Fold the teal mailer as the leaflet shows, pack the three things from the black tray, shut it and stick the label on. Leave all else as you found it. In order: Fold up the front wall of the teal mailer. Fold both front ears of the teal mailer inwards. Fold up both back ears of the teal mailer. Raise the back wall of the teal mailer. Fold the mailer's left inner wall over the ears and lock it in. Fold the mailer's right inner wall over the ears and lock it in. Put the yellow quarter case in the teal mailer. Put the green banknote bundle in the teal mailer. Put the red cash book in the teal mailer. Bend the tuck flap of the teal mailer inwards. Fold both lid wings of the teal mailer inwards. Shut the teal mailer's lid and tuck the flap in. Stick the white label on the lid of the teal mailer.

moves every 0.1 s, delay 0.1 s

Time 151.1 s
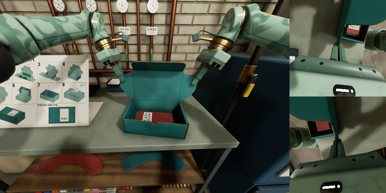C528 R552534340460592507520501598002e596511273 L478533350539592499497500400002e427501287 E505528

R494494483502541500500 L502495483501461500500
R491494483501545501500 L505495482500456500500
R488496488500547501500 L508497485499453500500e485490486
R486497493499547501500 L511498489499453500500e499493494
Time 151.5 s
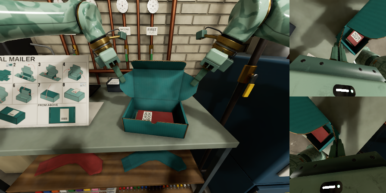C528 R548532334474591532576499565002e606512267 L480531344533591525557502418002e414496279 E505528

R485497498499546501500 L513498495499454500500e513493500
R485498503500546500500 L516499499499454500500e526489501
R485500506501544500500 L516501502501456499500e532491504
R485501507504542501500 L516502503503458499500e534494505
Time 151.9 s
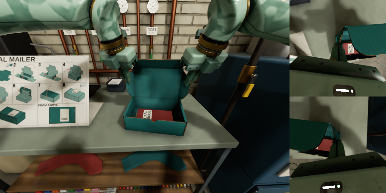C528 R543532335496591541599499511002e600507269 L486531343514591539593501464002e420492278 E505528

R489503505509530501500 L511504503508469498500e519498503
R496505501516513499500 L504506500515487497500e492504501
R499509498521503498500e516506495 L500510498521497497500e478508501
R500511498523501498500e519508494 L498512498523499497500e477508500
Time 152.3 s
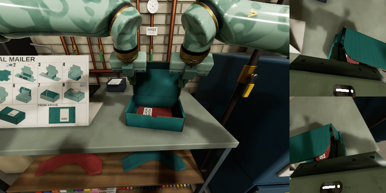C528 R539535336513580559597502477002e595505271 L490534343502580560600498498002e423492279 E505528

R501513498524501498500 L499514499524500497500e480513504
R501515500524501498500 L499516500523499497500
R500519498523500498500e505501497 L498520499523499497500
R499522494523500498500e496486494 L498523495522499497518
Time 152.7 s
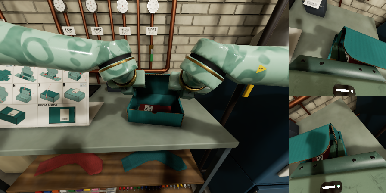C528 R539542336516554583597506478003e599508270 L490541343506554584600494496002e417497281 E505528

R500517492517500499500e491482494 L498517493516499498500
Re495489496
L501501498501500500500
hold
